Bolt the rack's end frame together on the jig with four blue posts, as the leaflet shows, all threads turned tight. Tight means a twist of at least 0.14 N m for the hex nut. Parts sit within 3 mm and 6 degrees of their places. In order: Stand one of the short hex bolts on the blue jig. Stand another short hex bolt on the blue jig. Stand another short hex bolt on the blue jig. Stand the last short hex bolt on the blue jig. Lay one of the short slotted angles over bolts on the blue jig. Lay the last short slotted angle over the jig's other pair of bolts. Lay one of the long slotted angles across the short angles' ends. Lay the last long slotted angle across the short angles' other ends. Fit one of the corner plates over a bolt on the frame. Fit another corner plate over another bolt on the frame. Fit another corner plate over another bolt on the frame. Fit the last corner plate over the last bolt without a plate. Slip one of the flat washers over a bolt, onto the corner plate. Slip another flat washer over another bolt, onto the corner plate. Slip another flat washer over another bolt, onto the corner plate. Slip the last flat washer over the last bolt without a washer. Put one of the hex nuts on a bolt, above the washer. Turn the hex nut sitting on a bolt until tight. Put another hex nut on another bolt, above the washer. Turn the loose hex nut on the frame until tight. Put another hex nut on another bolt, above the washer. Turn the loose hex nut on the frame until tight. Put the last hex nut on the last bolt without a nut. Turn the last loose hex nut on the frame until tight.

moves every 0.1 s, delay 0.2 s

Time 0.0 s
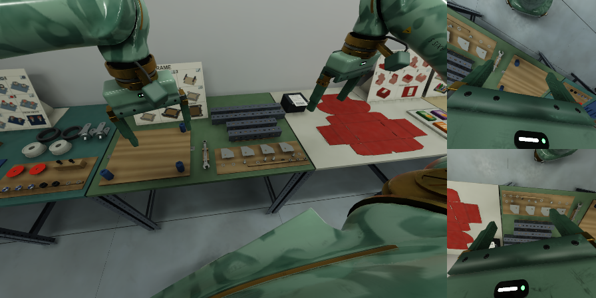C551 R573566341500600499409500458110e621541296 L465567311500600499409500459110e406515268 E475551

hold
B500501497
B500502490
B500504480
B501507469
B501509458
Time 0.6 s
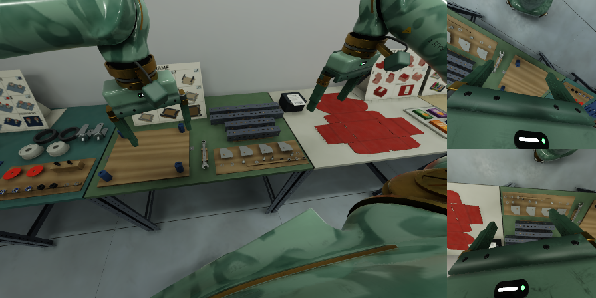C551 R573566341500600499409500458110e620541297 L465567311500600499409500459110e406515268 E475551

B501511449
B501513441
B502515434
R500499499 B502516428
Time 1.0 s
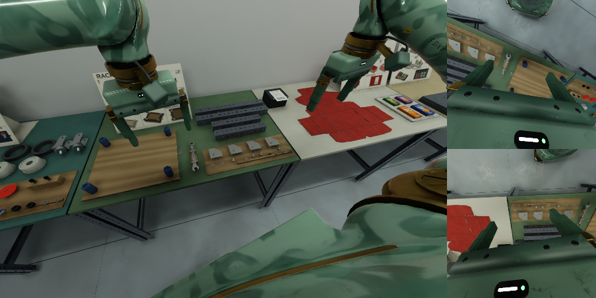C551 R573566341500600499409500458110e620541299 L465567311500600499409500459110e406515266 E475551

B502517422
L500499499 B502517420
B502518417
B502518416
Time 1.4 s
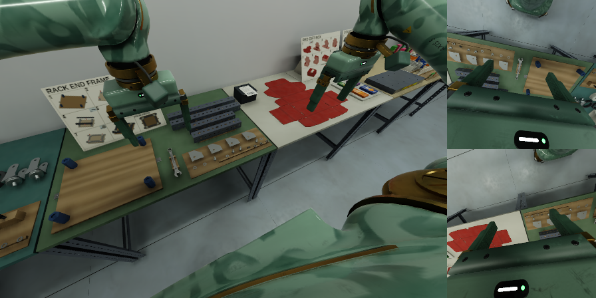C551 R573566341500600499409500458110e619541300 L465567311500600499409500459110e406515266 E475551

B502518417
B502517420
L500500500 B502517423
B502516428
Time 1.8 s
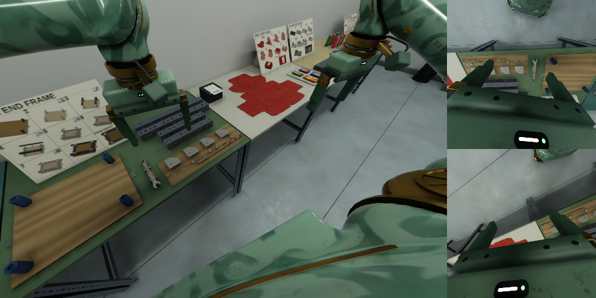C551 R573566341500600499409500458110e619541300 L465567311500600499409500459110e406515266 E475551

B502514435
B501512442
B501511450
B501509460
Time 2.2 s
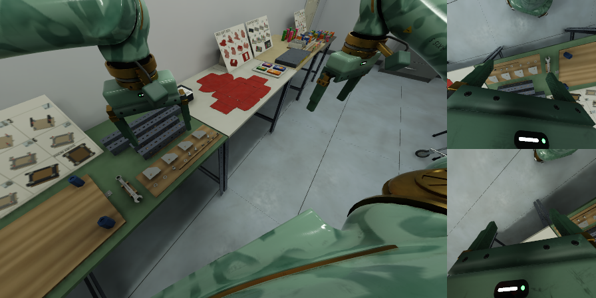C551 R573566341500600500409500458110e620541299 L465567311500600499409500459110e406515267 E475551

B501506470
B500504481
B500502491
hold
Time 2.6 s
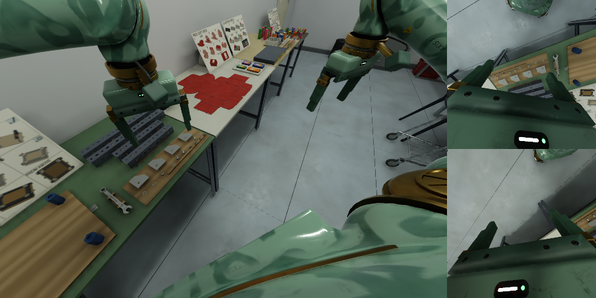C551 R573566341500600500409500458110e621541297 L465567311500600499409500459110e406515268 E475551

hold
hold
hold
hold
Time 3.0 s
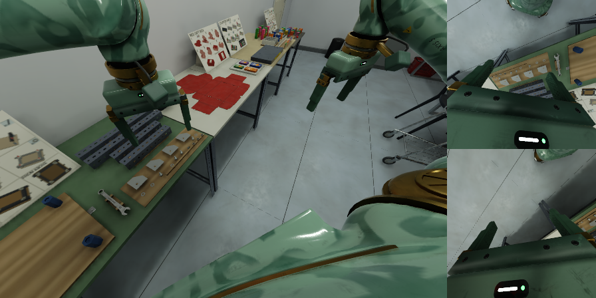C551 R573566341500600499409500458110e621541296 L465567311500600499409500459110e406515268 E475551

R500501500 L500501499
R500506500e500504500 L500506500e501497499
R500513500e501509500 L500513500e501499498
R500520500e501514499 L500520501e501505500
R500525500e502515497 L499525501e500511501
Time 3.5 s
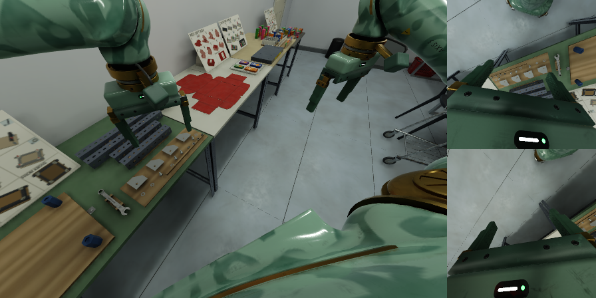C551 R573567341500600499409500458110e621541296 L465568311500600499409500459110e407514268 E475551

R500529500499500500500e503512495 L499529500e499515503
R500524500e503510495 L500524499e498515503
R501519499e502508496 L500519499e499513503
R500518499e502505495 L500518499499500499500e499513503
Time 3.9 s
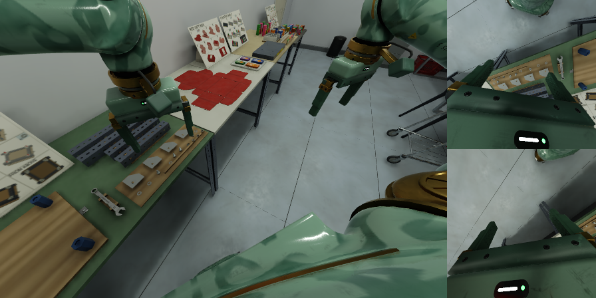C551 R575569338501600498409500459110e623537291 L466570308500600499409499459110e408508265 E475551

R500518500e501503494 L500519500e499514503
R500519500e500501493 L500519500500500500500e499515504
R500522500e499497491 L500522500e498517504
R500522499e498494489 L500522499e498517504
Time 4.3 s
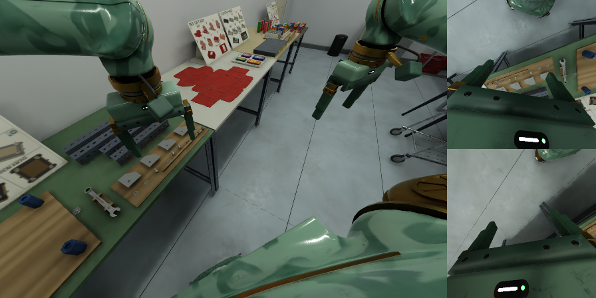C551 R576568335501600498409500458110e625531287 L468569305501600498409500459110e409506263 E475551

R500522499501500500500e496491488 L500522499e498516504
R501520499e494488487 L500520499e499514504
R501517499e491485487 L501518499e499512503
R501511499e488485487 L501512498e500509501
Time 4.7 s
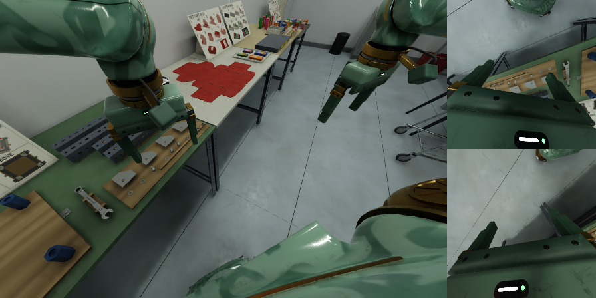C551 R578568331501600499409500459110e626519278 L469569301500600499409499459110e410503261 E475551

Re488482488 Le501503499
R500500498e493486492 L500500499501500500500
R501499498501500500500e496489495
hold
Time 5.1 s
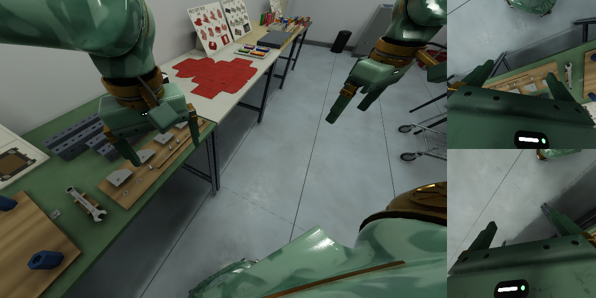C551 R580565327500600499409500459110e624507270 L471566297500600499409500459110e411499258 E475551

L500501500
hold
E512499
E536497
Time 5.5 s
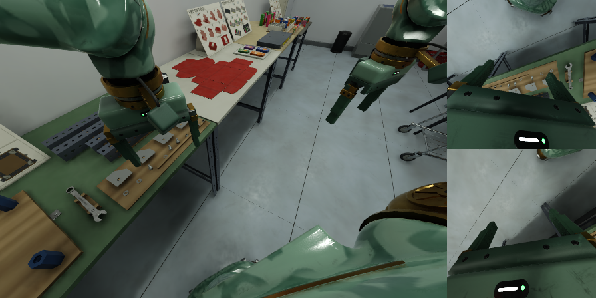C551 R580565327501600499409500459110e622504269 L471566297500600499409500459110e411499258 E475551

E570495
E603493
E630491
E646490
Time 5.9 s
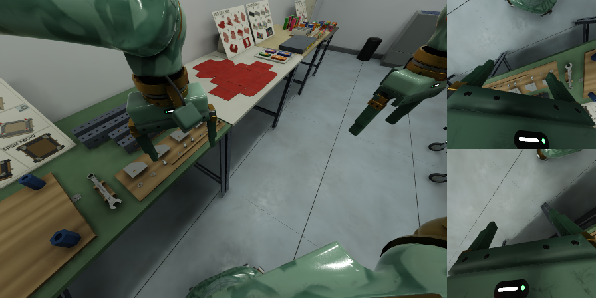C550 R595566312501600499403500474110e627504248 L483566301500600499403500474110e417499272 E485550

E651489
E644490
E623491
E593493
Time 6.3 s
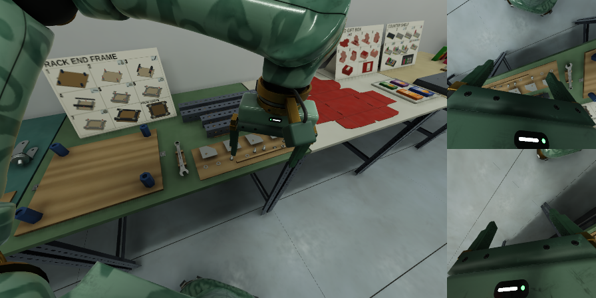C548 R624566243500600499406500534110e615505172 L525567297500600500406500534110e455500311 E519547

E556496
hold
hold
hold
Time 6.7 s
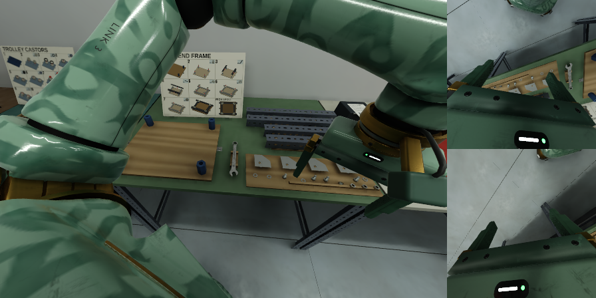C546 R620567195500600499425500566110e585506133 L549568282499600500425500566110e489501321 E541546

hold
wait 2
L501505509500500500460
L502510519500500500460
L504517532500500500460
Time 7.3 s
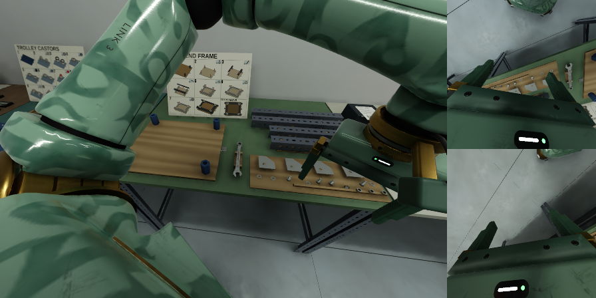C546 R619567193500600499427500568110e583506131 L550568281499600500427500568110e490501322 E542546

L505522541500500500460
L506526547500500500460
L506527549501500500482
L506528549
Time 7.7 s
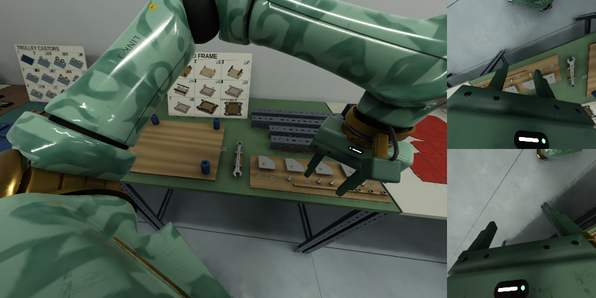C546 R619567193500600499427500568110e583506131 L552574293499600499427500568037e489507327 E542546

L506529547
L505532537
L503536525
L501536512
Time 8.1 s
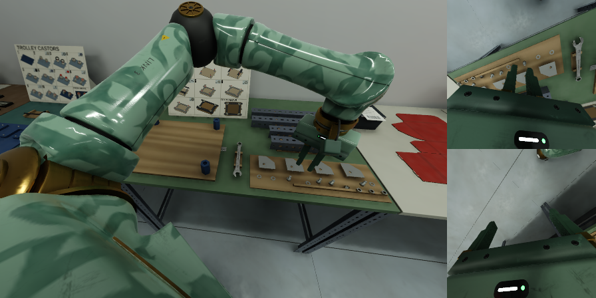C546 R619567193500600499427500568110e583506131 L555586313499600500427499568019e486519334 E542546

L501534503
L501528499
L500522499
L499512500
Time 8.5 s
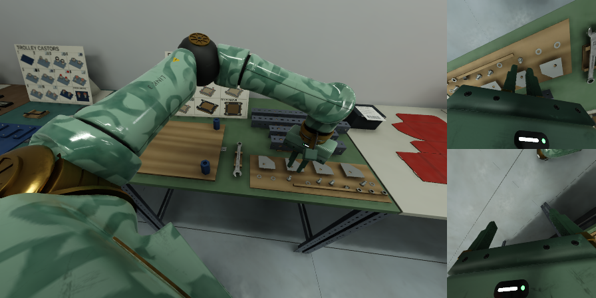C546 R619567193500600499427500568110e583506131 L556601320499600500427499568019e487529336 E542546

hold
hold
hold
hold
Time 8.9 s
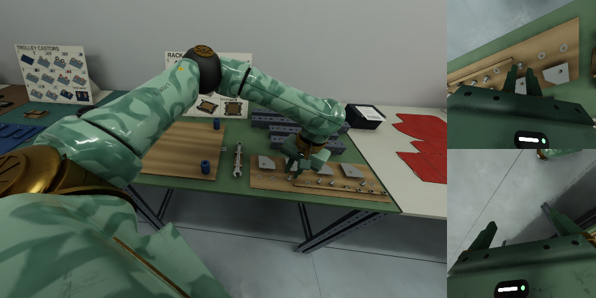C546 R619567193500600499427500568110e583506131 L555607320499600500427499568019e488533337 E542546

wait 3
L500499499
hold
R500499500
L499499500
L499500500
L501507500
L502515500
L501516501
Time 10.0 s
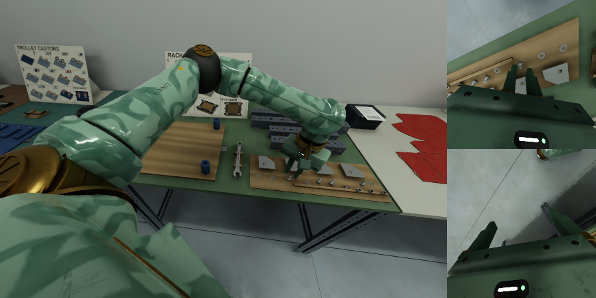C546 R620567193500600499427500568110e583506131 L555607320499600500427499568019e488532337 E542546

L500512500
L500506500
hold
hold
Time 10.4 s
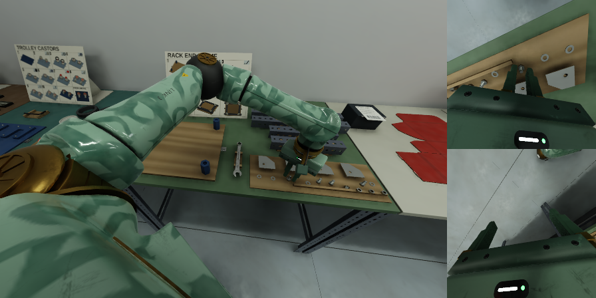C546 R620567193500600499427500568110e583506131 L556613320499600500427499568019e489536337 E542546

hold
L499499499500500500481
hold
hold
L500500500
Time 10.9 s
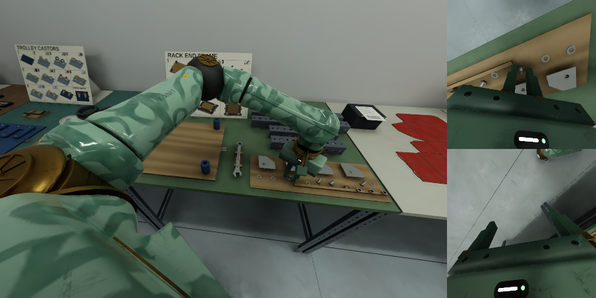C546 R620567193500600499427500568110e583506131 L556614320499600500427499568017e489536337 E542546

hold
hold
L500490500
L499478500
L499463500
